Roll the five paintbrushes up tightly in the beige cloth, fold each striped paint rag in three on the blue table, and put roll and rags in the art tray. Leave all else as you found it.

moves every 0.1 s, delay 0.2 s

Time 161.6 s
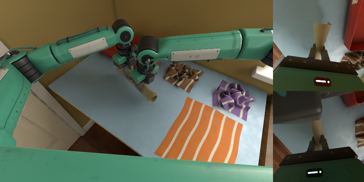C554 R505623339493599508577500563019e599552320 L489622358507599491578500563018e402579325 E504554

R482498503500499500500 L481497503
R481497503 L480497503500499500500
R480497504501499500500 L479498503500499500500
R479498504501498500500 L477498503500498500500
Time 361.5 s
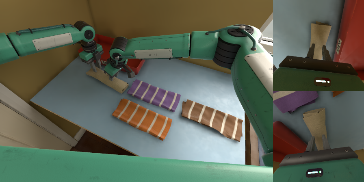C554 R469632363472595516444497417026e571558326 L445632379503600495555503583025e379560316 E504554

R501491504499497501497 L500491502498497501497
L501496500499499500497
R501499499500500500497 L501499499500500500497
L500499499500500500497
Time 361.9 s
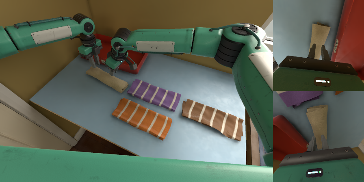C554 R470627365469594511449494414020e572557326 L444627380502600492551506586019e380557317 E504554

R501499499500500500497 L501499499500500500497
R501499499 L501499499500500500497
R501499499500500500497 L501499499500500500497
L500499499500500500497
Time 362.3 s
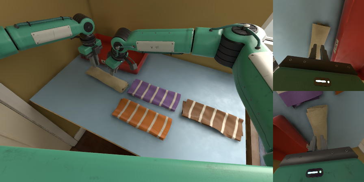C554 R470627365469594511449494414014e572557326 L444627380502600492551506586013e381557317 E504554

R501499499500500500497
L501499499500500500497
R501499499500500500497
L501498499500500500497
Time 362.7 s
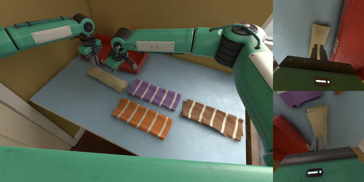C554 R470627365469594511449493414005e572557326 L444627380502600492551506586003e380558317 E504554

R504497497 L503497498
R509495495 L506495496
R516493493 L511493494
R522492492500500500507 L515491493501500501507
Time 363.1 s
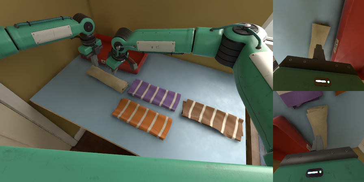C554 R471627364469595511449493414000e574557326 L445626380502600491551506586000e381557317 E504554

R527490489 L518490492
R531489487500500500505 L521488491500500500505
R536488485500499500500 L523487489500499500500
R540487484500498500500 L526486488500498500503
